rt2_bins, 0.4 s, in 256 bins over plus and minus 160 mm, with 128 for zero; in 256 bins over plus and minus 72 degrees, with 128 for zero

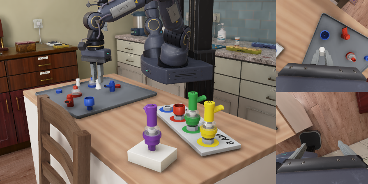R 351 -294 236, 0 0 -100, 0 -100 0, 110. L 496 468 115, 0 0 -100, 72 -70 0, 18. Base. Camera 620 1621 421, -23 -93 -30, -97 25 -3

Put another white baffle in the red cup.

0 128 128 128 128 128 128 0 77 182 137 128 128 128 220 128 128 128
